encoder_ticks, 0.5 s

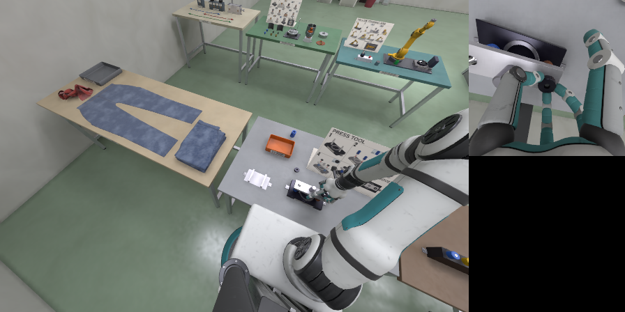R joints 17 36 126 0 17 110, 440 -120 963, 0 0 -100, -61 -80 0, 26, tips 0 -22 146, 89 -29 145, 12 17 146, -12 16 146, -90 -30 145. Torso joints 860. Base. Camera 4 214 1791, 46 22 -86, 42 -91 0
2247,2460,3487,2043,2245,3303,26,0,-22,146,89,-29,145,12,17,146,-12,16,146,-90,-30,145,860,0,0,2048

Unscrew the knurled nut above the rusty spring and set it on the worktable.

2248,2456,3490,2049,2244,2618,11,0,-11,140,89,-29,145,7,9,142,-7,9,142,-90,-30,145,860,0,0,2048
